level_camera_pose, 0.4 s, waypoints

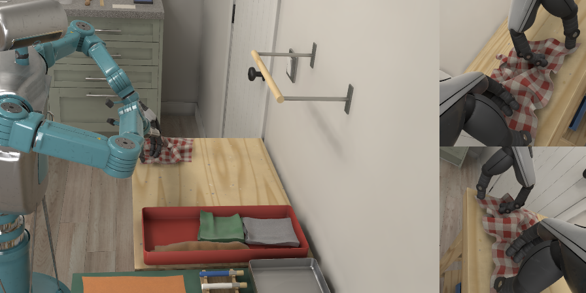R -168 1004 1827, 0 100 0, 55 0 84, 36, tips 15 21 124, 21 73 126, 4 72 125. L -193 1004 1956, 0 100 0, -97 0 23, 36, tips 15 -21 124, 21 -72 125, 4 -72 125. Base. Camera 1019, 3 46 89, 100 -8 0
R458751707500600500555500584036t500500500i500500500m500500500 L452751739500600500403500523036t500500500i500500500m500500500 B500500500

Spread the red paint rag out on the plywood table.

R458752707500600500555500584027t500509499i500495499m500497500 L452752739500600500403500523036t501499500m500500501
